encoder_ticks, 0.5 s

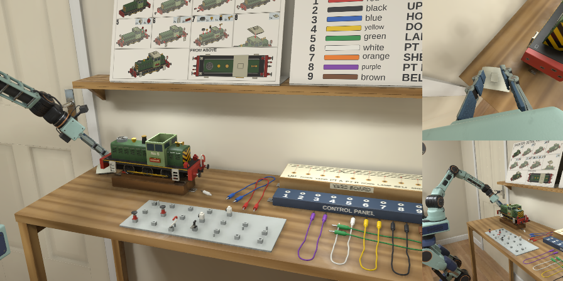R joints -46 49 -42 92 -14 29 71, 678 40 869, 47 -46 -75, -64 -77 6, 44. Torso joints 274. Base. Camera -535 -928 1376, 87 38 -31, 39 -92 -5
1521,2609,1574,3093,1892,2374,2855,44,274,0,0,2048

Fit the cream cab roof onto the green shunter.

1672,2494,1731,3175,1842,2251,2601,44,274,0,0,2048
